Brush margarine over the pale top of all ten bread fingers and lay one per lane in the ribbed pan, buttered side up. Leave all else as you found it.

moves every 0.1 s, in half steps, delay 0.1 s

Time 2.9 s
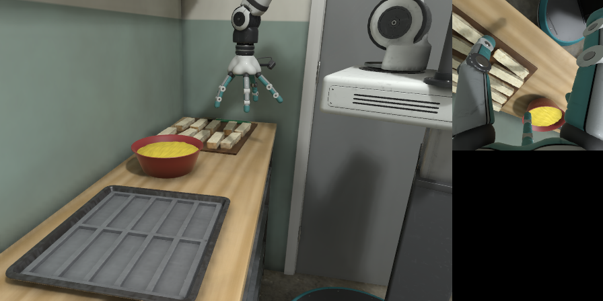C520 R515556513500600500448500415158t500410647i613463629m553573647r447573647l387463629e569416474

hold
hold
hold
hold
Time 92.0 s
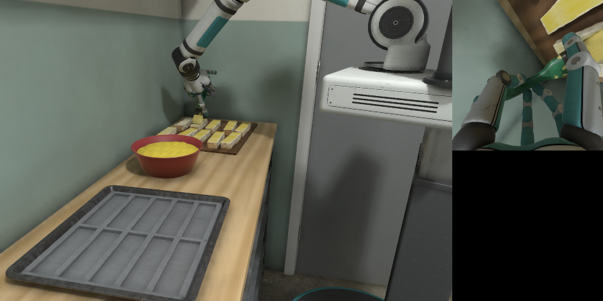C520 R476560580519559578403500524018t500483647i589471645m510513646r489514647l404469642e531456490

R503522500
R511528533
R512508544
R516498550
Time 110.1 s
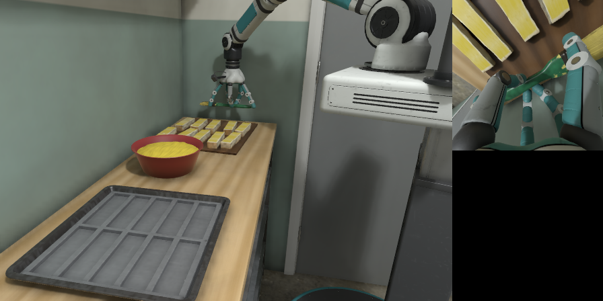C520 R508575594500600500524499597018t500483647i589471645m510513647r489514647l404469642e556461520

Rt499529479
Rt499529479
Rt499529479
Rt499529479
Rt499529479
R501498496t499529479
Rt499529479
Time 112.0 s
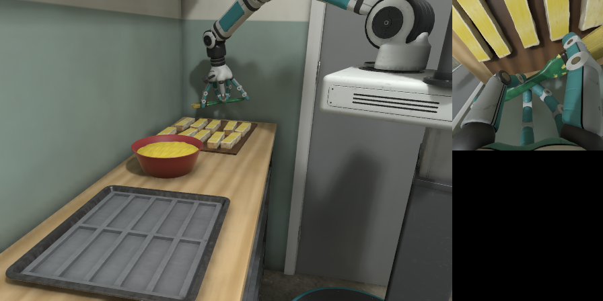C520 R496569591520596519484484597018t500483647i589471645m510513647r490514647l404469642e546462512

R468480492513472482500t499530479
R469482490513472482500t499530479
R469482490513472482500t499530479m499480490
R469482490511472483500t499530479
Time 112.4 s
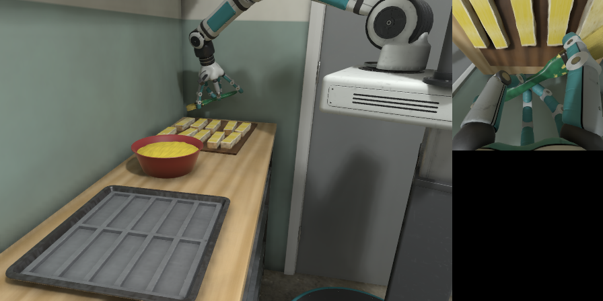C520 R489565589527590533461479590018t500483647i589471645m510513646r489514647l404469642e540463507

R469482490511472483500t499530479
R471484491513472482500t499530479
R471484491513472482500t499530479
R471482491513472482500t499530479
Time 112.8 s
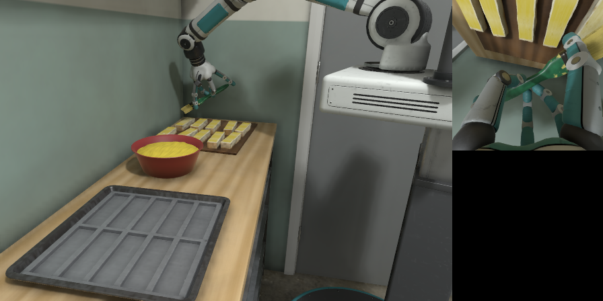C520 R483562588530584545443478579018t500483647i589471645m510513646r489514647l404469642e536464503

R471482488511472483500t499530479
R472482490511472483500t499530479
R471482491513472482500t499530479
R471482491513472482500t499530479
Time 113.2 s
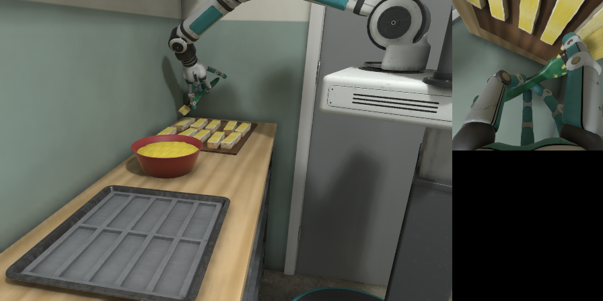C520 R476558586530575559425480563018t500483647i589471645m510513646r489514647l404469642e532464498

R471484491513472482500t499530479
R472482493511472483500t499530479
R474482491511472483500t499530479
R474484491511474483500t499530479
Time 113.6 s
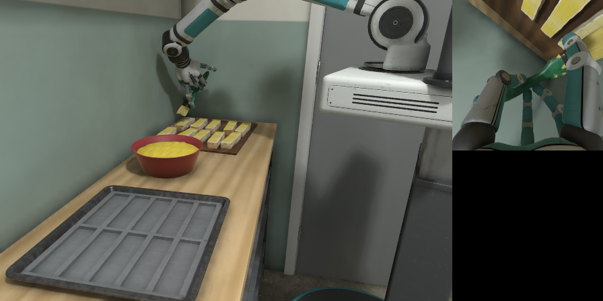C520 R469555585525566571411487544018t500483647i589471645m510513646r489514647l404469642e530464494

R475490492511476483500t499530479
R481506495509480486500t499530479
R490530497505486494500t499530479
R499542504503494497500t499530479
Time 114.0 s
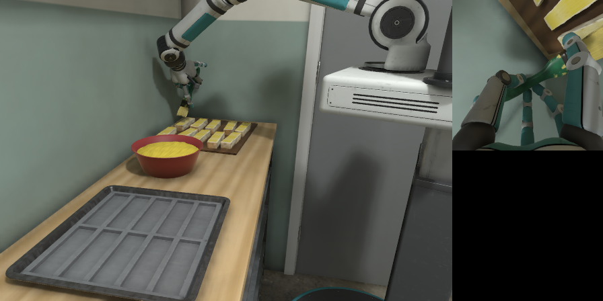C520 R464556584520559578405493529018t500483647i589471645m510513646r489514647l404469642e528466492

R506540515t499530479
R509524523t499530479
R513510529t499530479
R515500536t499530479m500480490
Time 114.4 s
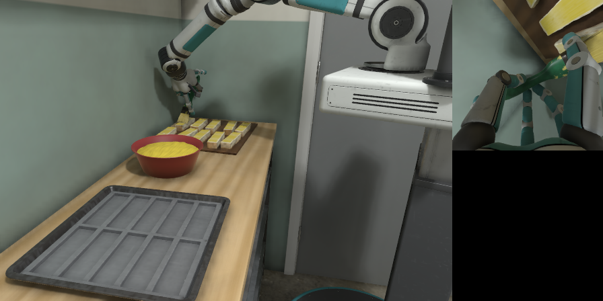C520 R465562588520558579404494529018t500483647i589471645m510513646r489514647l404469642e527471495

R516498540t499530479
R517498543t499530479
R517498543t499530479
R517498543t499530479
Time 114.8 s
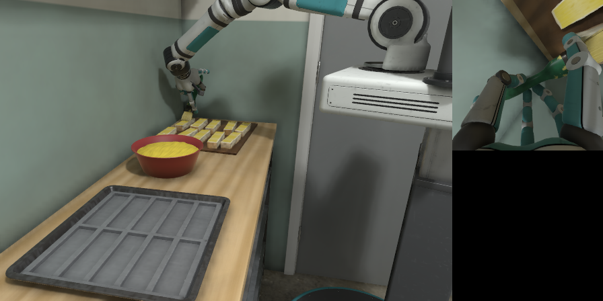C520 R468563597520558579405494529018t500483647i589471645m510513646r489514647l404469642e529474499

R515498541t499530479
R515498541t499530479
R513498537t499530479
R508488515t499530479
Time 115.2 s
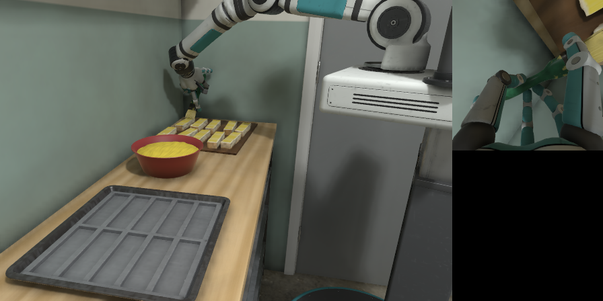C520 R471562607520559578405494529018t500483647i589471645m510513646r489514647l404469642e531478503

R497466482t499530479
R497464469499504504500t499530479
R511484478494514510500t499530479
R525504492490524515500t499530479
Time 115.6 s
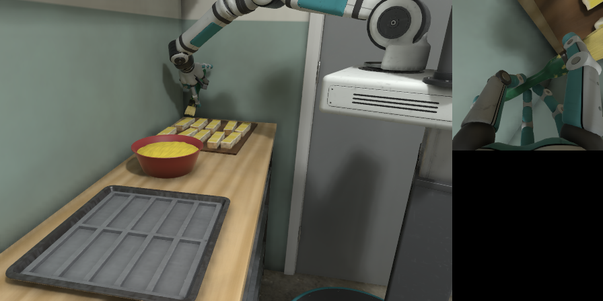C520 R471558602522561577406491533018t500483647i589471645m510513646r489514647l404469642e531472501

R528508497489528517500t499530479
R529510496487530518500t499530479
R529510493487530518500t499530479
R530510492487528518500t499530479
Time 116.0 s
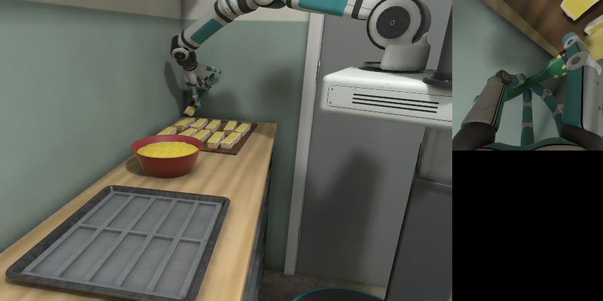C520 R478561601529571564419483556018t500483647i589471645m510513646r489514647l404469642e533473503

R531510494489528519500t499530479
R531508494489530519500t499530479
R531510494486530520500t499530479
R531510494486530520500t499530479
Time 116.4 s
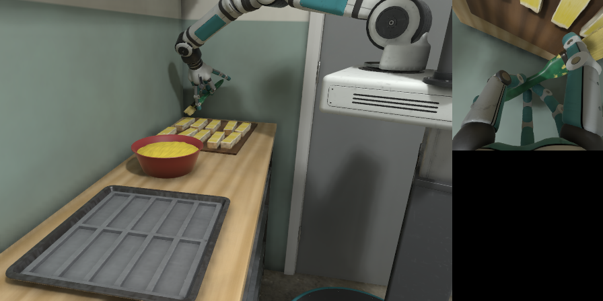C520 R483564599531580552434478572018t500483647i589471645m510513646r489514647l404469642e535472506

R531510494487528518500t499530479
R531510494487528518500t499530479
R531510494487530518500t499530479
R531510494487530518500t499530479
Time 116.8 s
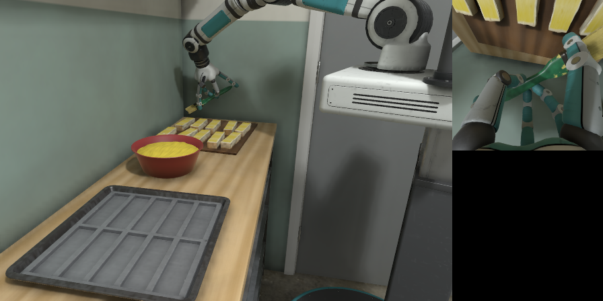C520 R489567598529588537455478587018t500483647i589471645m510513646r489514647l404469642e539470510

R531510494487528518500t499530479
R532510493489528519500t499530479
R532510493489530519500t499530479
R532510493487530518500t499530479
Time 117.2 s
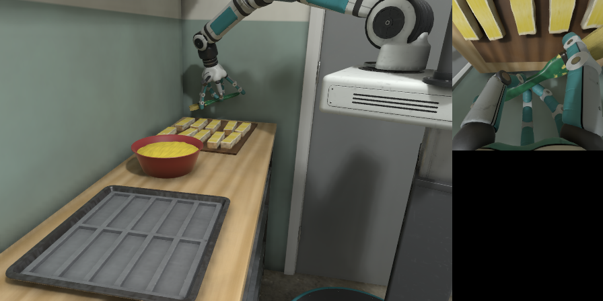C520 R496570596523594524478481596018t500483647i589471645m510513646r489514647l404469642e544467513

R531510494486528520500t499530479
R531510494486528520500t499530479
R532510493487528518500t499530479
R532510493489530519500t499530479
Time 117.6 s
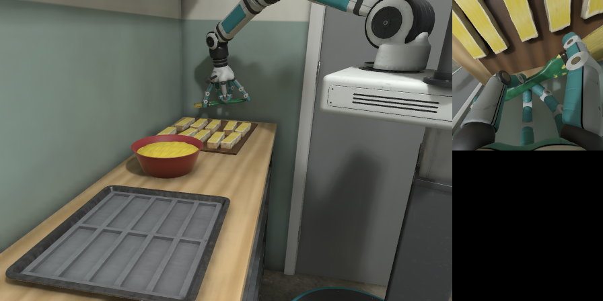C520 R502573595513599510502489599018t500483647i589471645m510513646r489514647l404469642e550464516

R531510494489530519500t499530479
R528510495489526517500t499530479
R522506495491520514500t499530479
R515502494495512509500t499530479
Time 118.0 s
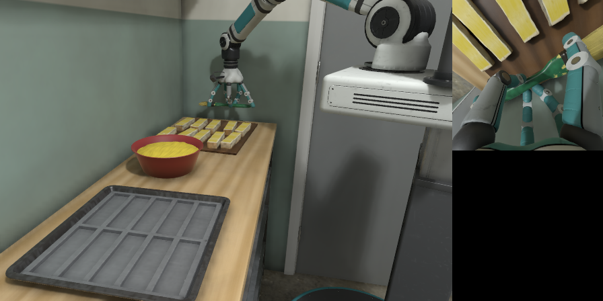C520 R507575594501600501523499597018t500483647i589471645m510513646r489514647l404469642e555461519

Rt499530479
R503500497499500502500t499530479
Rt499530479
Rt499530479
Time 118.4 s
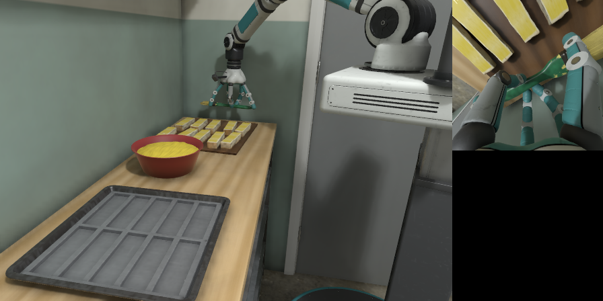C520 R508575593500600500524500597018t500483647i589471645m510513646r489514647l404469642e556461519

R501510498t499528480m501481491r502477487
R501536498t499528481m501482492r502477488
R501556498t499527482r501478489
R501562498t499527482m502483492
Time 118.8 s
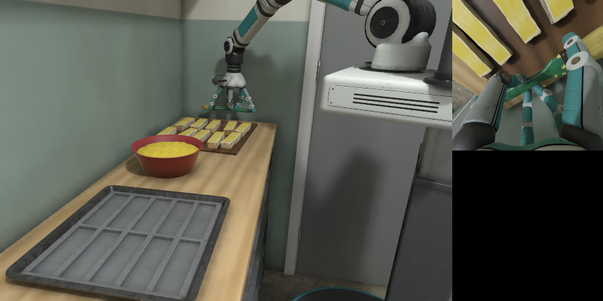C520 R508584593500600500524500597018t500483647i589471645m510513647r489514647l404469642e555465521

R501552498t499527482
R503538497t499526483m502483493
R501522498t499514493m499493497r503491496
Rt500501500m500499500r500499500
